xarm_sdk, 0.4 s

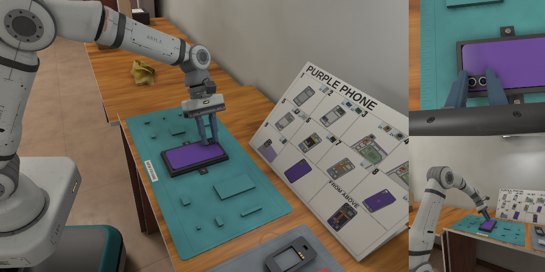R 612 91 35, 21 -51 -84, -93 -37 -1, 24. Base. Camera 529 -441 513, 9 75 -66, 100 -7 6
arm.set_servo_cartesian([612.0, 90.8, 34.7, -179.4, -33.3, -68.8])
arm.set_gripper_position(183)
base.move(0.0, 0.0, 0.0)

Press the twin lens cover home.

arm.set_servo_cartesian([612.5, 90.6, 44.9, -179.8, -32.6, -68.7])
arm.set_gripper_position(179)
